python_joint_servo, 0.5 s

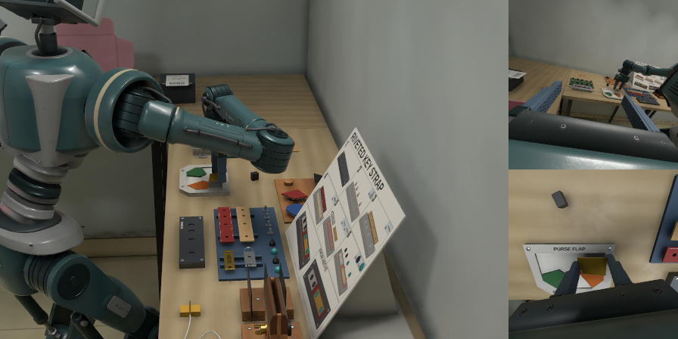R joints 63 52 -71 121 -105 97 101, 375 -195 45, -1 0 -100, -58 -82 0, 49. L joints -20 39 61 117 131 -85 132, 307 377 263, 55 -83 -7, -83 -56 3, 110. Torso joints 319. Base. Camera -1019 -1356 882, 73 55 -41, 60 -80 1
right.servo_j([1.094, 0.899, -1.230, 2.120, -1.836, 1.688, 1.771])
right.gripper.move(0.049)
left.servo_j([-0.357, 0.688, 1.057, 2.044, 2.291, -1.481, 2.311])
left.gripper.move(0.110)
torso.move(0.319)
base.move(0.000, 0.000, 0.000)

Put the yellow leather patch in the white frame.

right.servo_j([1.079, 0.860, -1.293, 2.137, -1.979, 1.704, 1.820])
right.gripper.move(0.044)
